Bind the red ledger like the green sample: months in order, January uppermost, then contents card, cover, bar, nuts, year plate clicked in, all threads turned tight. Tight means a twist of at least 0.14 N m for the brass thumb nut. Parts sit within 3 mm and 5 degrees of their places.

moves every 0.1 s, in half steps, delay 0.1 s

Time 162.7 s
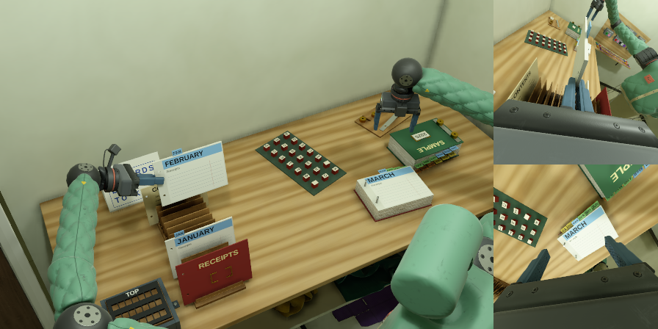C544 R619784583500600500600500491102e731768540 L446774520589534531541469414005e424736380

L609504525478500491500
L612506524476500490500e515488552
L612508524476500490500e519484558
L608510522477502492500e520488561
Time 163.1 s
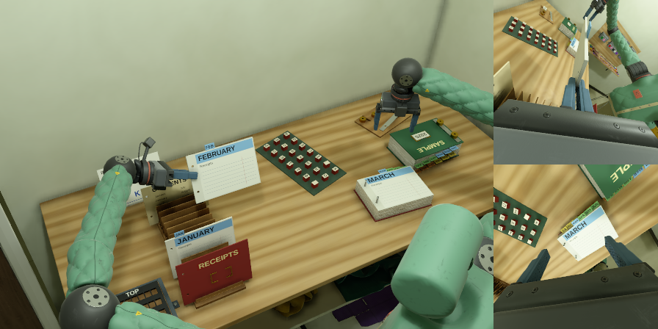C544 R619784583500600500600500491102e731768540 L470776526591533525539452421005e427731388

L612514524477502492500e520494565
L611518525478500491500e521498568
L609522525476500490500e524500571
L604526522478500491500e523508573
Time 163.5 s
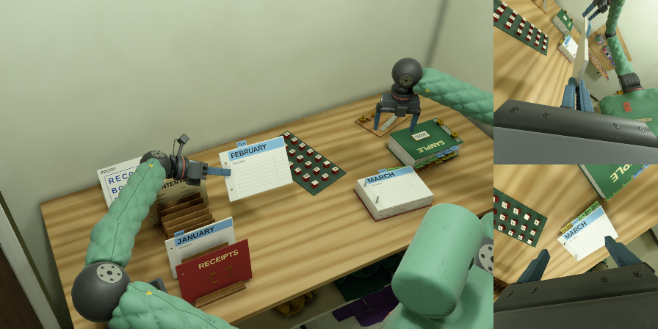C544 R619784583500600500600500491102e731768540 L493780532593531519535437431005e431729399

L607528524478500491500e526510576
L605530523478500491500
L604532522477502492500
L605536523477502492500e534522584
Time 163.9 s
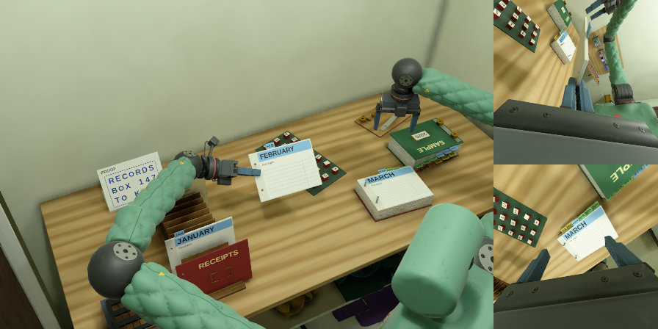C544 R619784583500600500600500491102e731768540 L516787537595528513531424442005e437730413

L605538523478500491500e538522586
L605538523478500491500
L604536522480500491500
L602536522479500493500e544534582
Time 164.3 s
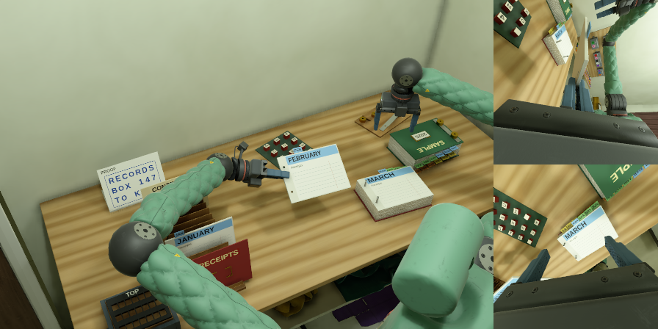C544 R619784583500600500600500491102e731768540 L538796543597525508526414456005e444734428

L602536522477500492500e549532584
L601536523478500491500e552538583
L605536525478500491500
L603536524478500491500
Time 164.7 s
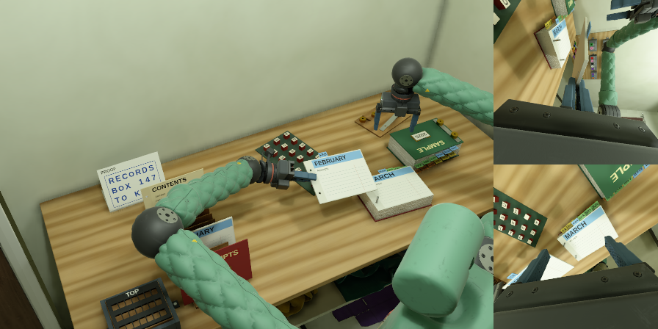C544 R619784583500600500600500491102e731768541 L560805549598520504520407471005e454739444

L604536522478500491500e559548577
L601536523480500491500
L604534522479500493500
L605534523477500492500
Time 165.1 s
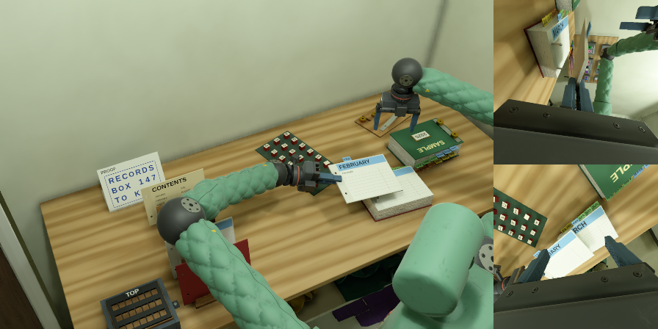C544 R619784583500600500600500491102e731768541 L582813554599515501515402487005e466748458

L599532523480500491500e573552568
L584526518483500493500e565544556
L568520514485500494500e557540546
L544512510489500495500e539532530
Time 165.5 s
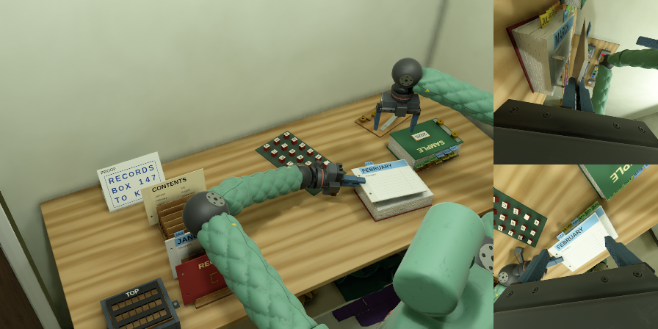C544 R619784583500600500600500491102e731768541 L600820559599511499511401500005e478756469

L529506504e528526521
L514500502498498499500
L509498499498500499500
L503496499499500497500
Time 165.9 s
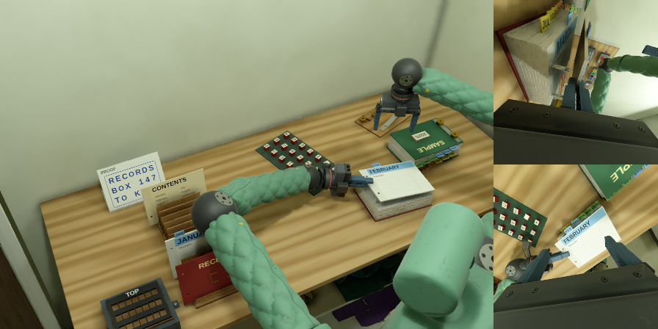C544 R619784583500600500600500491102e731768541 L605821560600510498510401504005e481757471

hold
hold
L500496496
hold
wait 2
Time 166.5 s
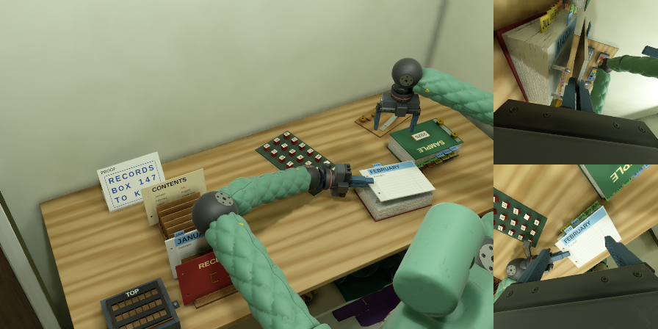C544 R619784583500600500600500491102e731768541 L605821560600509499509400504005e481758471

L501508498
L501520498
L501520498
L501514498
L502510496502500496500
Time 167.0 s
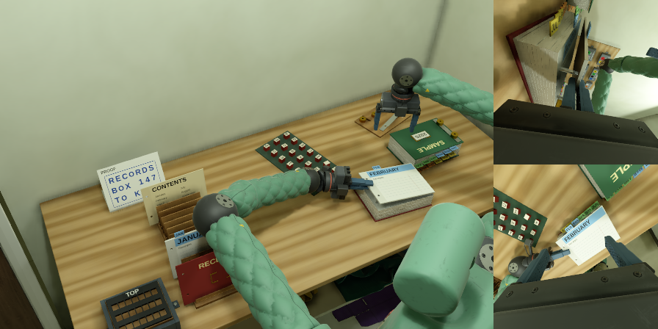C544 R619784583500600500600500491102e731768541 L605825560600509499509400504005e481762471

L502510496502500494500
hold
hold
L501496498501500498500
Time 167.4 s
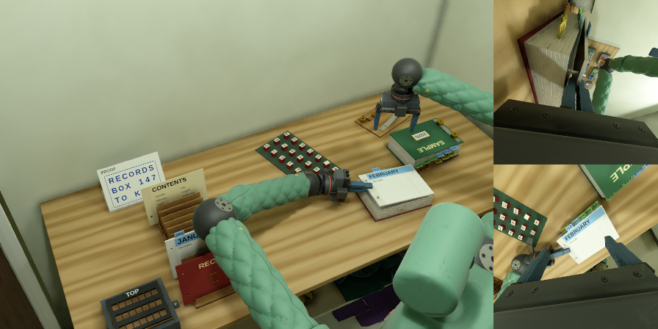C544 R619784583500600500600500491102e731768541 L605827560600507499507400503005e481765471

hold
hold
L501498498501500498500
L499498497501500498510
